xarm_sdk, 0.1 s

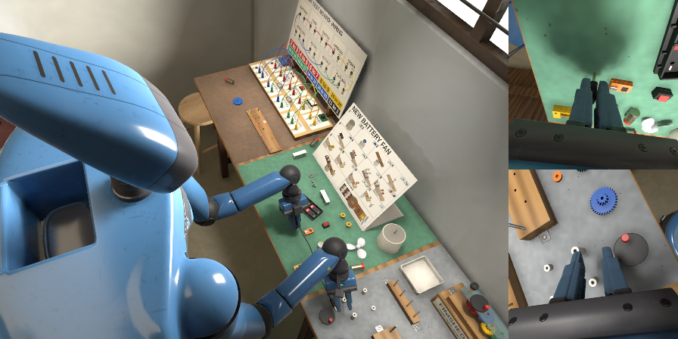R 507 -186 76, 2 -52 -85, -95 26 -18, 25. L 497 155 51, 0 -38 -93, 100 1 0, 10. Base. Camera 82 -454 1339, 23 56 -80, 93 -37 0
right.set_servo_cartesian([506.6, -185.9, 76.1, -167.8, -29.3, -111.2])
right.set_gripper_position(229)
left.set_servo_cartesian([497.3, 155.2, 51.0, -180.0, 22.1, 90.8])
left.set_gripper_position(93)
base.move(0.0, 0.0, 0.0)

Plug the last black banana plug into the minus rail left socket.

right.set_servo_cartesian([501.4, -164.7, 63.6, -172.4, -40.2, -101.4])
left.set_servo_cartesian([497.3, 155.1, 51.1, -180.0, 22.2, 90.8])
left.set_gripper_position(3)
base.move(0.0, 0.1, 0.0)
